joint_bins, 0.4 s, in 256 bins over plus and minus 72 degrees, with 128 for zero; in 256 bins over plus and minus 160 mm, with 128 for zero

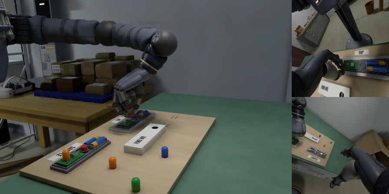R joints 113 32 -80 120 -99 98 -93, 446 -64 297, 0 0 -100, 100 0 0, 96, tips 15 -12 123, 21 106 124, 4 106 125, -13 107 122, -28 104 102. L joints 85 32 -92 54 122 -101 -117, 563 229 68, 1 0 -100, 77 63 1, 8, tips 15 -36 124, 24 -59 125, 6 -58 125, -10 -42 57, -22 -41 51. Torso joints 671. Camera 999 -323 286, -55 80 -24, 83 56 -3

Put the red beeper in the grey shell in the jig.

128 128 128 128 128 128 128 255 128 128 128 128 128 128 128 128 128 128 128 128 128 128 128 129 136 123 135 119 117 99 0 128 128 128 128 128 128 128 128 128 128 128 128 128 128 128 129
